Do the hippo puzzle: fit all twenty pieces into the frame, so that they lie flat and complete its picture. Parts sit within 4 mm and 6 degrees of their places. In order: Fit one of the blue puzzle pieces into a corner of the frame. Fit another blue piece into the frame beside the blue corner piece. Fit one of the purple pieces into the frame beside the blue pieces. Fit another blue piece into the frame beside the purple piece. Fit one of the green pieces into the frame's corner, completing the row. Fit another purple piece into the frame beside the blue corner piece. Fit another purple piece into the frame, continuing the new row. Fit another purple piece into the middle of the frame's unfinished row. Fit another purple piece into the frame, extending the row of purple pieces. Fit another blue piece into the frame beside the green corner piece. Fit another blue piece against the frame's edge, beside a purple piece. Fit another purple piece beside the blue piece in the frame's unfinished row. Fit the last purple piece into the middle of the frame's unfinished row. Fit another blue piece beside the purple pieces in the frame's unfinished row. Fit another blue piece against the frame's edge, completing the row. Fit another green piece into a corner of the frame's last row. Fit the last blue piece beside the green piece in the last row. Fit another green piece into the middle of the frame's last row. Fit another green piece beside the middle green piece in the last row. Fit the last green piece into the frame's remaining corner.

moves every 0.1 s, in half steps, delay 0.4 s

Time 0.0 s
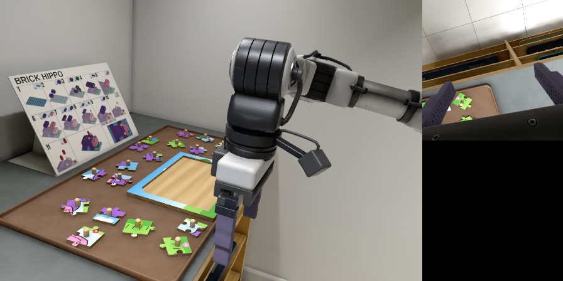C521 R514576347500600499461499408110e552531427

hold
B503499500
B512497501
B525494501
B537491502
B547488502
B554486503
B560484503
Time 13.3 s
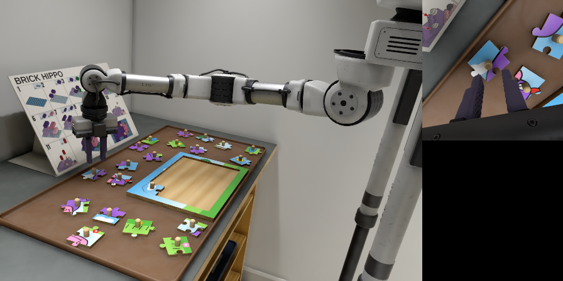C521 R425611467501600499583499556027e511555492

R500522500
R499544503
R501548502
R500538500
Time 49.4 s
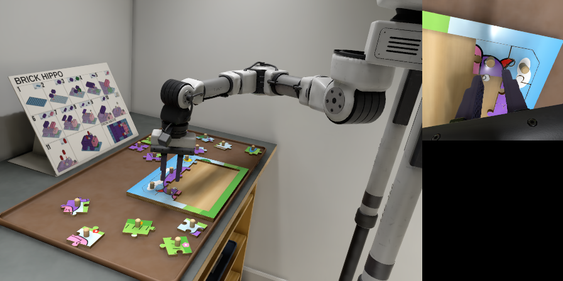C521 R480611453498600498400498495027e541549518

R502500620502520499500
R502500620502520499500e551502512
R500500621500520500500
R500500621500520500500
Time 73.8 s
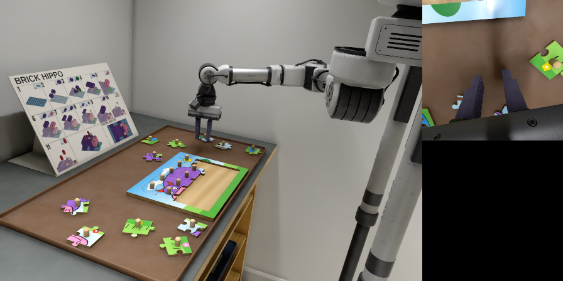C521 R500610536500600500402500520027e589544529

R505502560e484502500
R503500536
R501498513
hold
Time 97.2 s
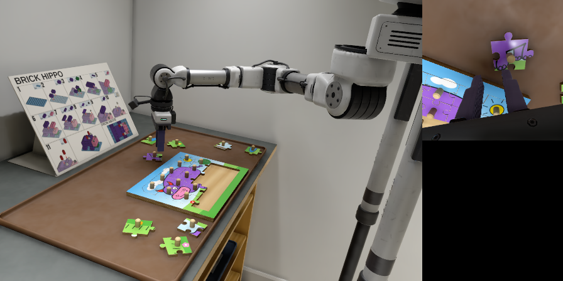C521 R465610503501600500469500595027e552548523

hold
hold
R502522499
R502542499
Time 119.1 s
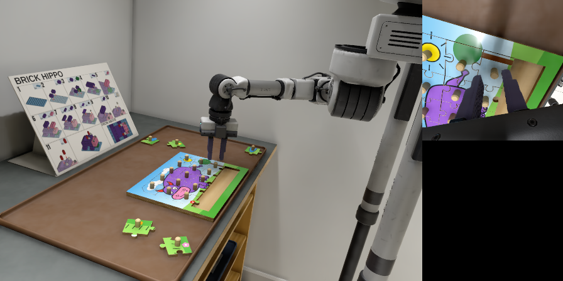C521 R511612495500600500599500514027e594554527

R399500581501482502500
R397498582501482502500
R397498582501482502500
R397498582501484502500
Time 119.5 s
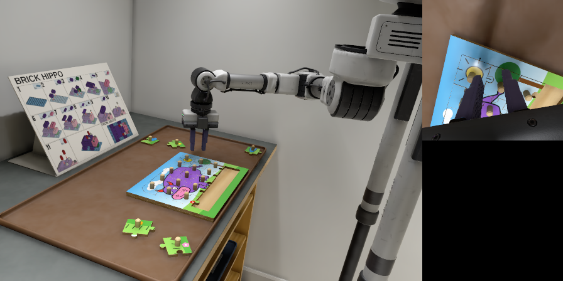C521 R494610509501600499597499525027e581552528

R402498577503484501500
R413498568503486501500
R434498553501488502500
R456500535501492502500
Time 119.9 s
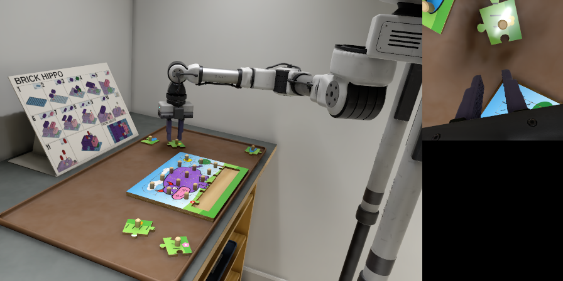C521 R472610526501600499593500537027e561549526

R479500519
R492500507
hold
hold
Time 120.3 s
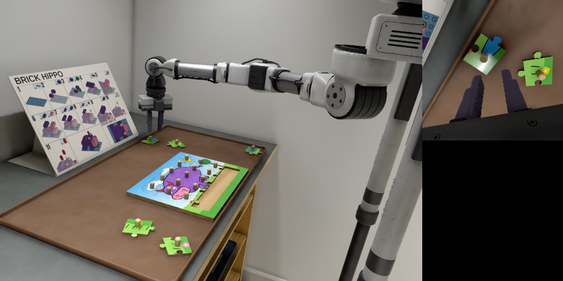C521 R456610540501600499589499545027e541547518

R500524500
R500546500
R500550500
R498538501
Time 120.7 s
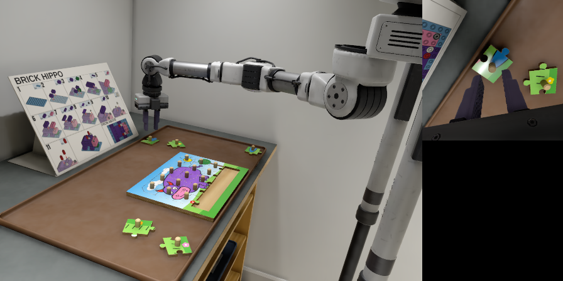C521 R452610543501600500588500548027e537547516

R500522500
hold
hold
R501500502501500502473
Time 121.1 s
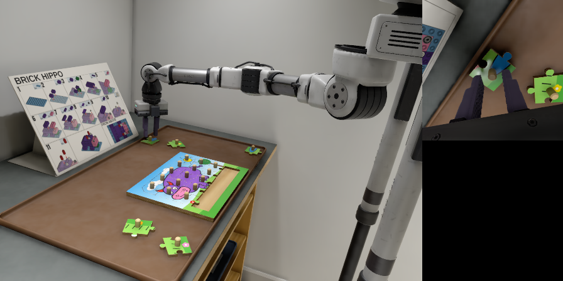C521 R452618543501600500588500548027e536550515

hold
R500500500
hold
hold
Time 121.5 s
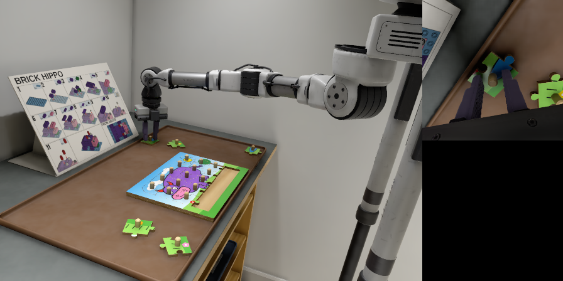C521 R452621543501600500588500548027e536552515

hold
hold
hold
hold
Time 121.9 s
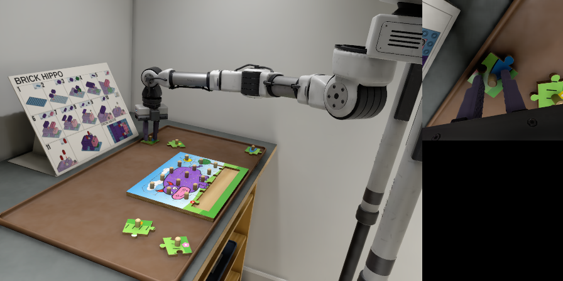C521 R452621543500600500588500548017e537552515

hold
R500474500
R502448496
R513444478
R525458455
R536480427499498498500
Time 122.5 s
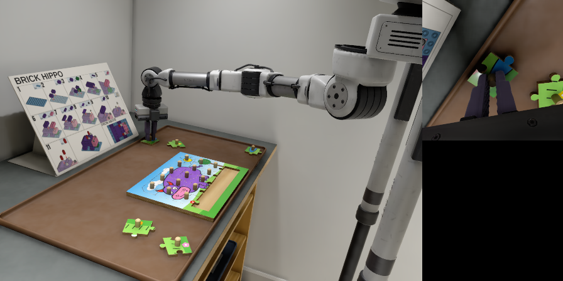C521 R452620543500600500588500548011e537552515

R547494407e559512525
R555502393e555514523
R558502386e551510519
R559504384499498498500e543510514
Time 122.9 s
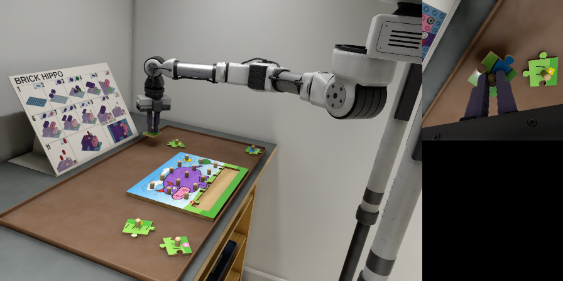C521 R455610537500600501588500548012e542547519

R559504384e533514508
R559504384
R559502384
R559502384499498498500
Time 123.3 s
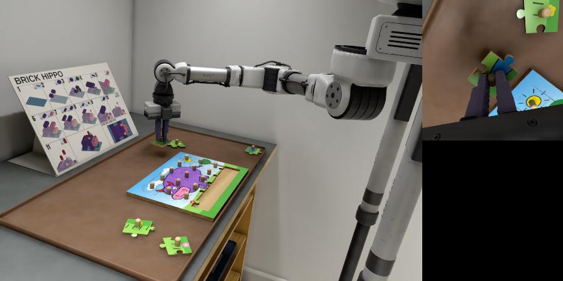C521 R465609517500600501587500549011e554549524

R557502385
R557502385
R557502385497498499500
R557502385
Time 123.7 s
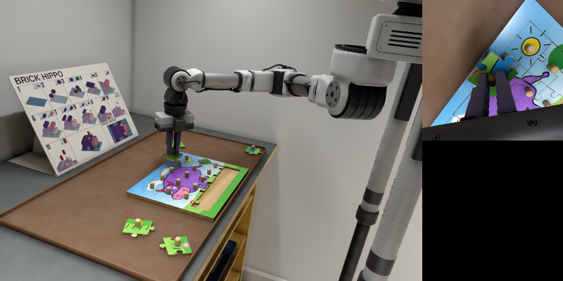C521 R479609489500600501587500549011e560551525

R557502385499498498500e454518481
R554500391e447520478
R548502401
R537504425
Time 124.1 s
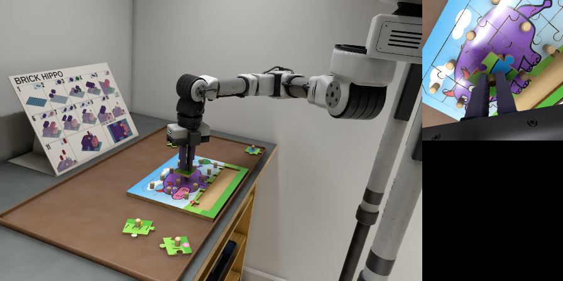C521 R491609464500600500586500551011e558552524

R524508451500498500500
R512522477
R505536492
R500528500
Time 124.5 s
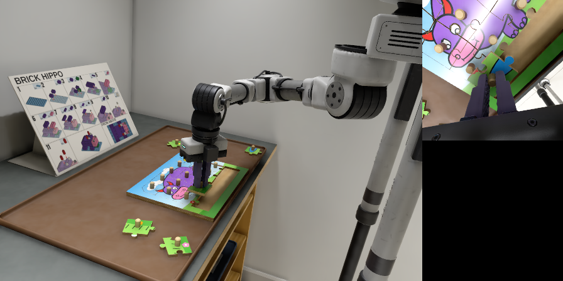C521 R502610442500600500586499551011e547556520

hold
hold
hold
hold
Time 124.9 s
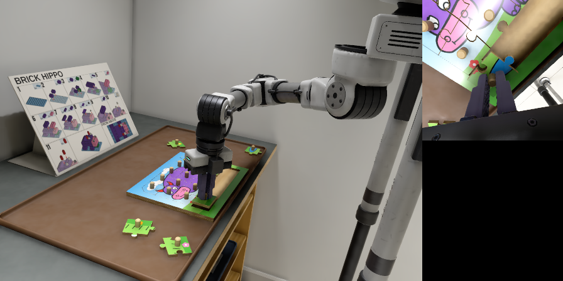C521 R504615437501600500586499552011e543559517

R500502500
R500504500
R500508500
R500510500
R500512500
R500510500
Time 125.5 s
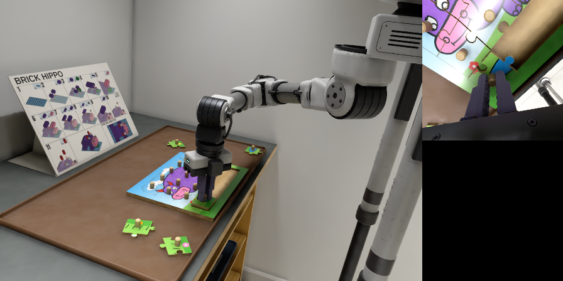C521 R504615437500600500586500552011e544559517

hold
hold
R500500500500498500516
hold
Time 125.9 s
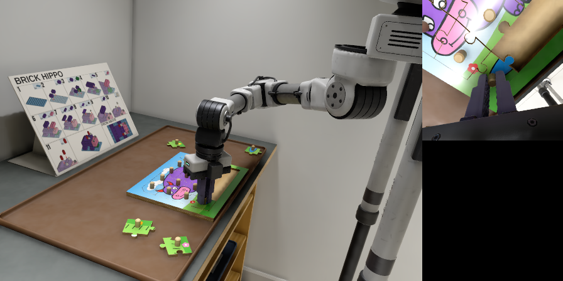C521 R504618437501600500585499552011e544560517

R500500500500500500500
hold
hold
hold
R500488500
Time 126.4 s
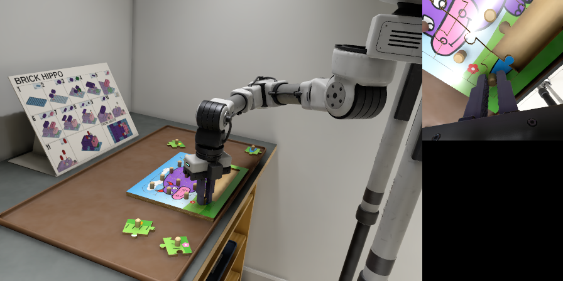C521 R504618437500600500585500553020e544560517

R500464500
R504456511
R514470531
R524488560500498500500e573492533
R535496586500496500500e611492541
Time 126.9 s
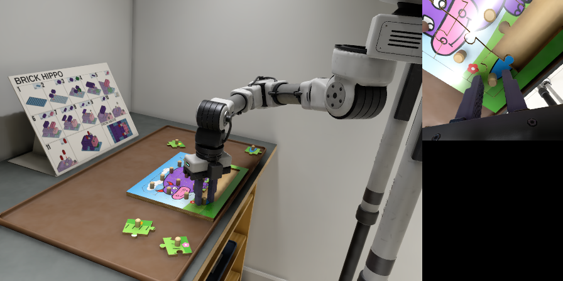C521 R504617437500600500585500552027e544560517

R543498604499496498500e637486539
R548500611
R547502614500496500500
R548500616
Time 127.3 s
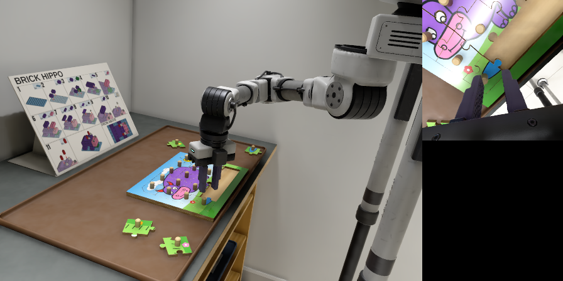C521 R507610444500600500585500553027e551556522

R548500616502496499500
R548500616501496497500e624482482
R546500617499496498500e615488474
R546500617500496500500
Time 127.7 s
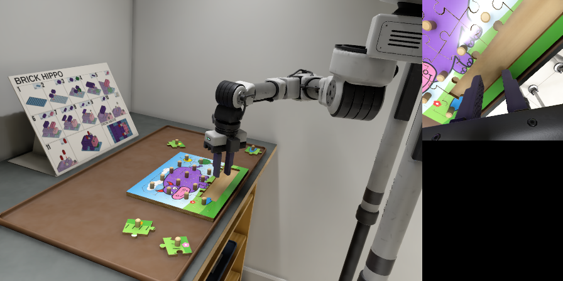C521 R516610467500600500583500555027e583552528

R548500616500496500500
R548500616500496500500
R546500617502496499500
R546500617502496499500e542494477
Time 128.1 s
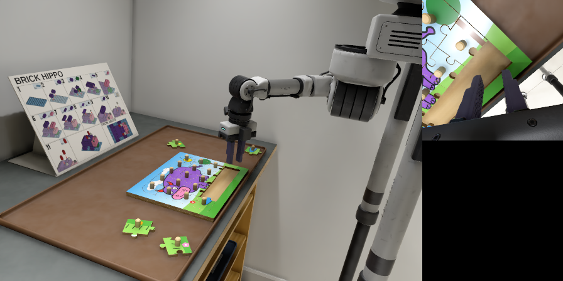C521 R525610489500600500582500557027e610548524

R546498612500496500500
R542498605500496500500
R533498587
R525500562503498501500
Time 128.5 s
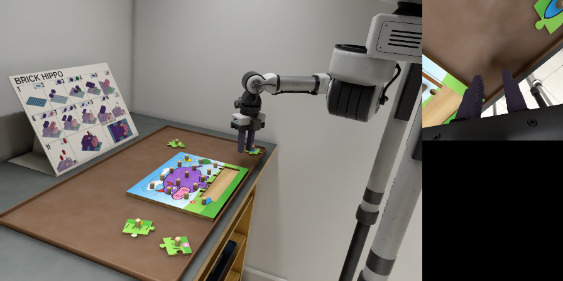C521 R537610517500600500580500560027e626544518

R514500536
R505500516
hold
hold
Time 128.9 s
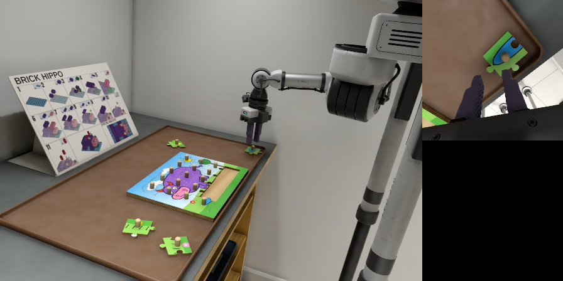C521 R546610539500600499579500562027e631543515

hold
R499522498
R499542498
R500546500
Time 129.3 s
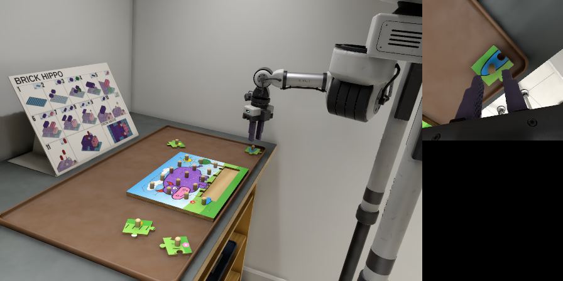C521 R548610544500600500578500562027e632543515

R501536502
R500520500
hold
hold
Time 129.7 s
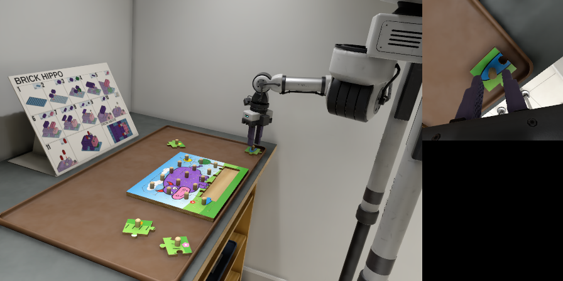C521 R548616544500600500578500562027e632545515

R499500498500500500473
hold
R500500500
hold
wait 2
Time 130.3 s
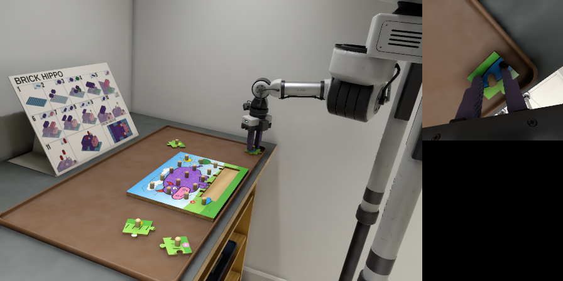C521 R548620544500600500578500562027e631547515

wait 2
R500474500
R498450497500496500500e504478500
R493448481500482500500e498480501
R484464461499462498500
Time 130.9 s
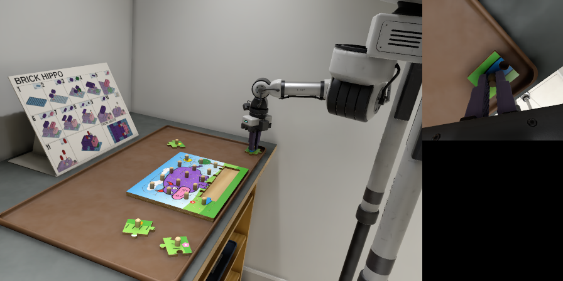C521 R548620544500600500578500562011e631547515

R474482436499438498500
R466496415497420499500
R462500404498410501500
R460500401498406501500e468500517
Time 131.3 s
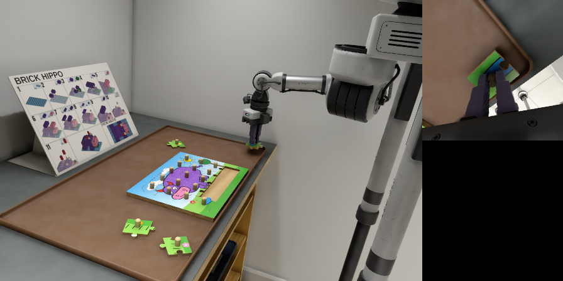C521 R547612543500600501575500566011e632544515

R458500397497402499500e458498523
R458500397497402499500e450500525
R459500399498402501500
R459502399498402501500
